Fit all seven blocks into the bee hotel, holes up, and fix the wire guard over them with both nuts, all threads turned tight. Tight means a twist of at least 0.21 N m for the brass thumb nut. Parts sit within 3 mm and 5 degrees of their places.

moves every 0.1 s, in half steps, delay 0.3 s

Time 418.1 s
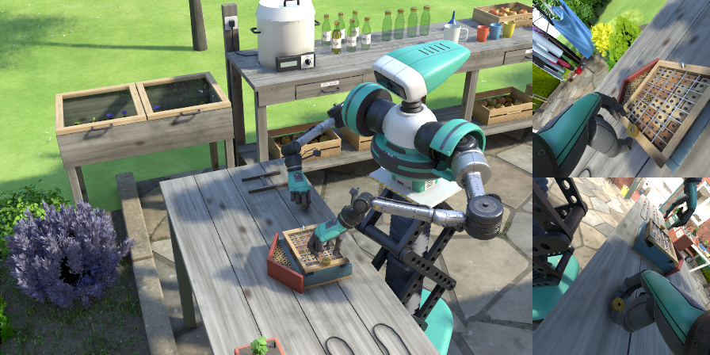C531 R521811714500600500527500404020t515528624i524562625m506563625r490540563l479540556e565757800 L535783606500600500600500495045t515483624i524423626m507423625r490460566l479461559e639732575

R504470456500468500500m500493498r500500497l500500498 L502500494530478505500
R504474450499464499500r500501497l500500498 L502500494532478507500
R504478447499460499500 L504502493532478509500
R501478448499460501500l500501498 L502502494530478511500
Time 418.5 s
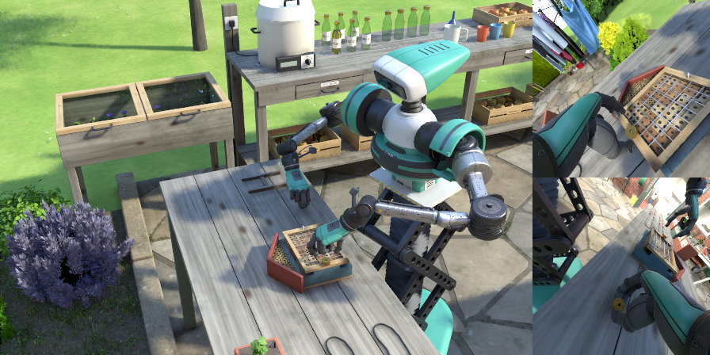C531 R520805708500600500542500409020t515527624i524561625m506562625r490540559l479540554e553755798 L535782607496599517600503507051t515486624i524420626m507420625r490460566l479461559e642733575

R500478449499460501500 L504504496530478511500
R500478449499460499500r499501499 L505506497528478511500
R499478446499460499500 L504508498520484510500
R498478448499462501500 L503508500513490506500
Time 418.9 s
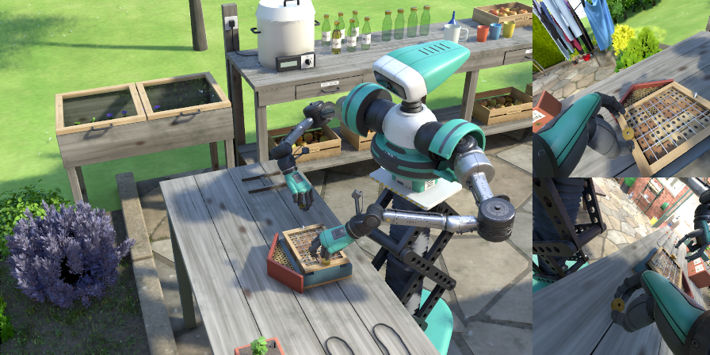C531 R521801698500600500566500425020t515527624i524561625m506562625r490541557l479541552e537753789 L535783606485592536597506524051t515486624i524420626m507420625r490460566l479461559e649735576

R498478448499462501500m500493497r500502499l500501500
R498478448500462500500 L500502500
R498478448500460500500
R497478449500460500500e465504416
